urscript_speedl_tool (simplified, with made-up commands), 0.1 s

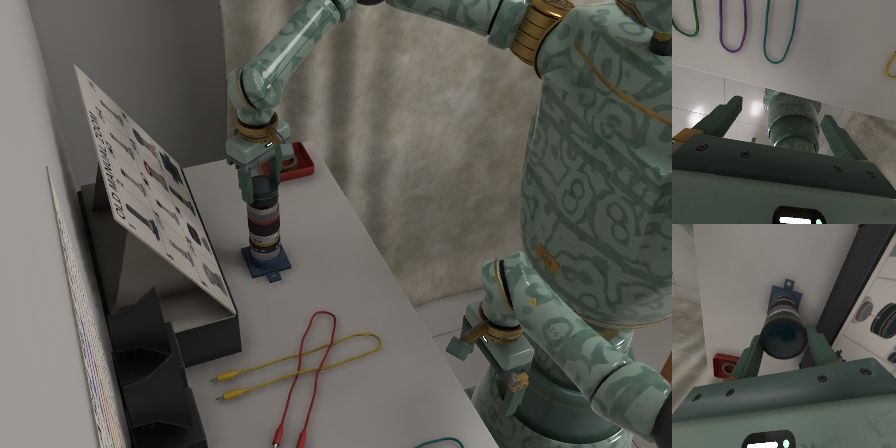R -116 886 1050, 0 100 0, -66 0 -76, 58. L 251 957 693, 0 100 0, -40 0 92, 110. Base. Camera 1874, 1 68 73, 100 -2 0

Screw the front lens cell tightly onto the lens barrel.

right: speedl(in_tool([0.000, 0.000, 0.000, 0.00, 0.00, 1.90]), a=5)
right: rq_move(144)
left: speedl(in_tool([0.000, 0.000, 0.000, 0.00, 0.00, 0.00]), a=5)
left: rq_move(0)
set_base([0.000, 0.000, 0.00])
